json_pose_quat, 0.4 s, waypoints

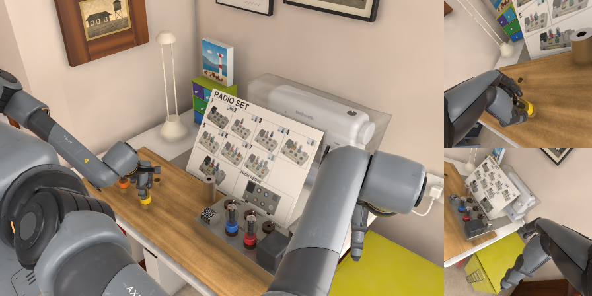R 438 -499 330, 0 0 -100, 96 29 0, 96, tips 17 -13 122, 29 106 123, 6 107 125, -18 107 121. L 511 133 78, 0 1 -100, -85 -53 0, 32, tips 17 -22 124, 26 -70 125, 6 -70 124, -13 -40 66. Camera -138 -598 874, 68 47 -56, 56 -83 -1
{"right": {"position": [0.438, -0.499, 0.330], "rotation": [0.001, 0.595, 0.804, 0.001], "gripper": 0.096, "thumb": [0.017, -0.013, 0.122], "index": [0.029, 0.106, 0.123], "middle": [0.006, 0.107, 0.125], "ring": [-0.018, 0.107, 0.121]}, "left": {"position": [0.511, 0.133, 0.078], "rotation": [0.003, -0.873, 0.487, 0.002], "gripper": 0.032, "thumb": [0.017, -0.022, 0.124], "index": [0.026, -0.070, 0.125], "middle": [0.006, -0.070, 0.124], "ring": [-0.013, -0.040, 0.066]}}

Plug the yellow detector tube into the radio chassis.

{"right": {"position": [0.437, -0.499, 0.330]}, "left": {"position": [0.511, 0.133, 0.073], "rotation": [0.004, -0.873, 0.488, 0.000], "gripper": 0.019, "thumb": [0.017, -0.028, 0.124], "index": [0.025, -0.062, 0.125], "middle": [0.006, -0.062, 0.124]}}
